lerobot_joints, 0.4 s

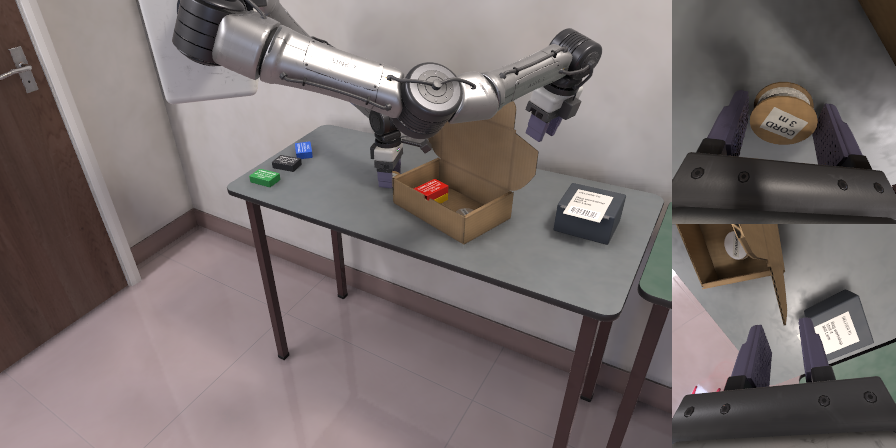R joints 64 13 -50 50 64 -97 -94, 663 -137 251, -13 22 -97, 86 52 0, 30. L joints 32 34 -74 100 40 -79 37, 378 145 18, 0 0 -100, -44 -90 0, 64. Torso joints 431. Camera 197 -1150 753, 1 83 -56, 99 -7 -9
{"right_j1.pos": 63.9, "right_j2.pos": 12.8, "right_j3.pos": -50.1, "right_j4.pos": 49.7, "right_j5.pos": 64.2, "right_j6.pos": -97.3, "right_j7.pos": -93.8, "right_grip.pos": 32, "left_j1.pos": 31.6, "left_j2.pos": 34.0, "left_j3.pos": -73.8, "left_j4.pos": 99.8, "left_j5.pos": 40.1, "left_j6.pos": -79.2, "left_j7.pos": 37.3, "left_grip.pos": 68, "t1.pos": 431.4}

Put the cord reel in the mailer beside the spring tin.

{"right_j1.pos": 63.9, "right_j2.pos": 12.8, "right_j3.pos": -50.1, "right_j4.pos": 49.7, "right_j5.pos": 64.2, "right_j6.pos": -97.3, "right_j7.pos": -93.8, "right_grip.pos": 32, "left_j1.pos": 31.5, "left_j2.pos": 33.9, "left_j3.pos": -73.6, "left_j4.pos": 99.8, "left_j5.pos": 40.1, "left_j6.pos": -79.2, "left_j7.pos": 37.7, "left_grip.pos": 62, "t1.pos": 431.4}
